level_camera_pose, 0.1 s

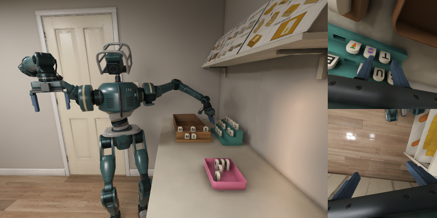R -509 129 664, 0 100 0, 95 0 32, 110. L 412 397 1238, 34 94 6, -12 -2 99, 41. Base. Camera 1315, -1 21 98, 100 2 0
R373532416500600500595500532110 L603599559534594506488498599041 B500500500

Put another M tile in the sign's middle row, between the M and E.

L593595552533593515465498594041
